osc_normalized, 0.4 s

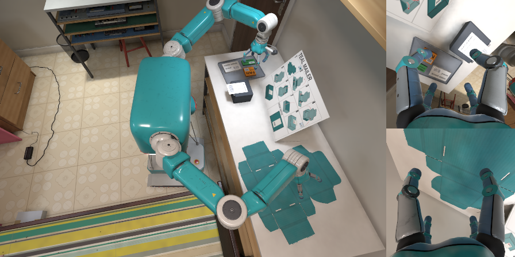R 616 -349 154, 46 -11 -88, 17 99 -3, 126, tips 0 -73 123, 72 0 123, 0 72 123, -72 0 123. L 487 280 229, 0 0 -100, 0 -100 0, 91, tips 0 53 123, 52 0 123, 0 -52 123, -52 0 123. Base. Camera 165 -542 1014, -1 46 -89, 100 0 -1

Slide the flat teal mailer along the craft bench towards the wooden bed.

[0.289, -0.465, -0.067, -0.037, -0.248, -0.083, -1.00, 0.000, 0.000, 0.000, 0.000, 0.000, 0.000, 0.000, 0.000, 0.000, 0.000, 0.000, 0.000, 0.000, 0.000, 0.000, 0.000, 0.000, 0.000, -0.46, 0.000, 0.000, 0.000, 0.000, 0.000, 0.000, 0.000, 0.000, 0.000, 0.000, 0.000, 0.000, 0.000, 0.000, 0.000]
